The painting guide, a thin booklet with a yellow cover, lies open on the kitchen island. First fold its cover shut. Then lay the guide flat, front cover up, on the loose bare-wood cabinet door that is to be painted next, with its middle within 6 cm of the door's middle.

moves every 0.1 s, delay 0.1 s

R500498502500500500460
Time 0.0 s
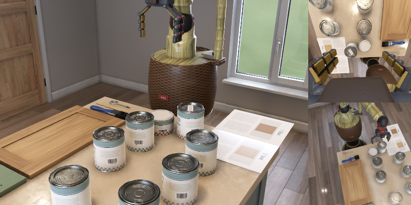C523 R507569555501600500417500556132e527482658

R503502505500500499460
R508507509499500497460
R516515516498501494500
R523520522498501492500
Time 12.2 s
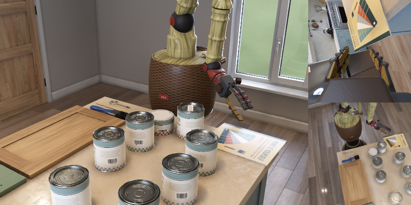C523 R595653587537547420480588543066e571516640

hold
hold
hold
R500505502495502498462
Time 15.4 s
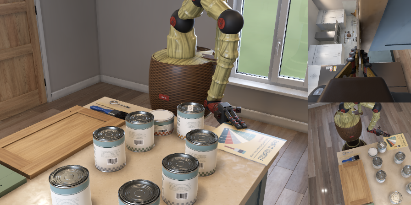C523 R593667579527501404500600501003e584564630

R502469499
R501459499
R501451498
R501448497
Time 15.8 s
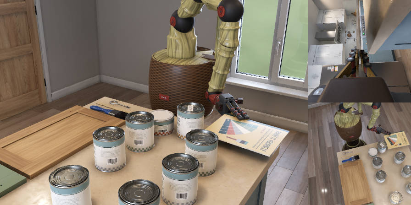C523 R593650578527501404500600501003e582548633

R502446496
R501447496
R501451497
R501457498498500500500
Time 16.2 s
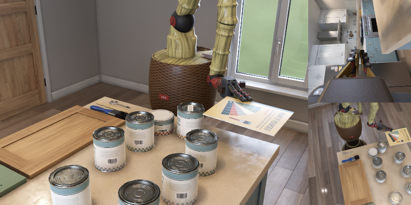C523 R594632577527501404500600501003e577526641

R501468499
R500478499
R500488500
Re503498495
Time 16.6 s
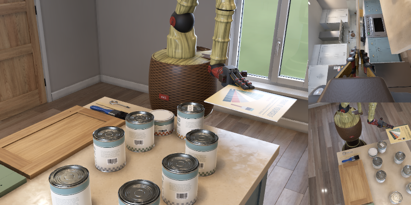C523 R594622576527501404500600501003e575517645

hold
hold
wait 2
R499497502
hold
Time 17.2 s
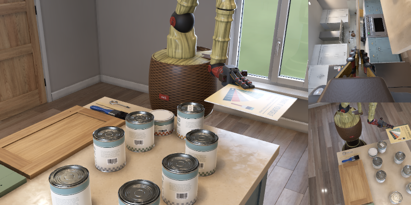C523 R594622576527500404500600500003e575517645

hold
hold
R491498499
R481498495
R467498490
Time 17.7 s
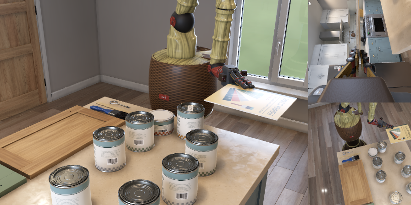C523 R592622575527500404500600500003e572517643

R456498487
R449498486
R446498486500500500500
R445498489
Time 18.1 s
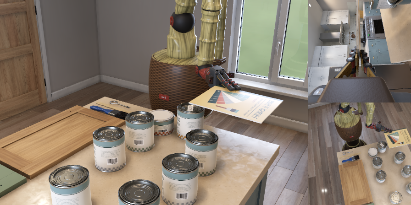C523 R574622569528500404500600500003e552517637

R444498493
R443498499
R443498504500501499500
R444498509
